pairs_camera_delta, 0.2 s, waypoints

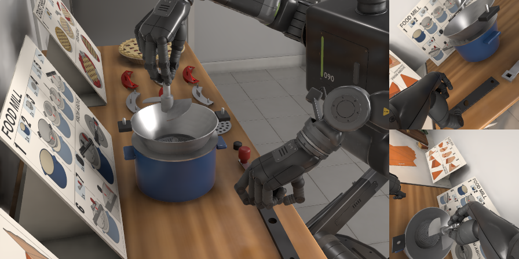R -52 -101 854, -3 88 48, -53 39 -75, 4, tips 16 36 124, 24 55 126, 6 56 125, -10 43 56, -22 41 51. L 130 134 805, 0 87 49, 100 -4 7, 28, tips 16 -16 109, 16 -74 108, 6 -43 75, -10 -41 66, -21 -39 60. Base. Camera 556, 0 -87 -49

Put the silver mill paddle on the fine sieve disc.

R: position x=+11 y=+28 z=+6 rotation rx=-0.4 ry=-6.4 rz=-3.7 grip=-4 thumb thumb_x=+1 thumb_y=+14 thumb_z=-5 index index_x=-1 index_y=-7 index_z=-3 middle middle_x=-1 middle_y=-8 middle_z=-4 ring ring_x=+0 ring_y=+0 ring_z=+0 little little_x=+1 little_y=-1 little_z=+1 | L: position x=+8 y=+17 z=+17 rotation rx=+0.0 ry=-4.5 rz=-2.5 grip=-1 thumb thumb_x=+0 thumb_y=-1 thumb_z=+0 index index_x=+0 index_y=+3 index_z=-1 middle middle_x=+0 middle_y=+0 middle_z=-1 ring ring_x=+0 ring_y=+0 ring_z=+0 little little_x=+0 little_y=+0 little_z=+0
